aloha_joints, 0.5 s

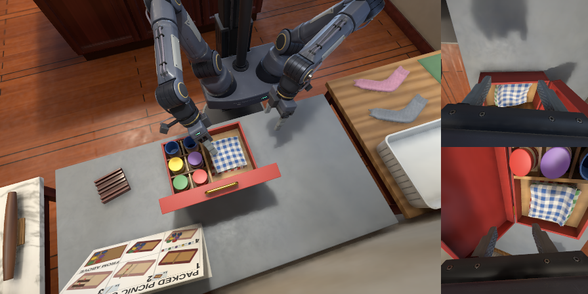R joints 22 1 10 95 7 59 -114, 468 -298 1037, 44 32 -84, -89 0 -46, 60. L joints -3 31 50 98 -38 64 -27, 409 -38 975, 17 -24 -95, 98 0 18, 80. Torso joints 410. Base. Camera 758 -345 1730, -36 10 -93, 30 95 -2
[-0.049, 0.533, 0.868, 1.714, -0.672, 1.115, -0.469, 0.73, 0.389, 0.014, 0.177, 1.660, 0.126, 1.028, -1.990, 0.55, 0.410, 0.000, 0.000, 0.000]

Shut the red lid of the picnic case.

[-0.046, 0.532, 0.869, 1.713, -0.670, 1.118, -0.473, 0.73, 0.389, 0.031, 0.177, 1.619, 0.142, 1.052, -1.995, 0.55, 0.410, 0.000, 0.000, 0.000]
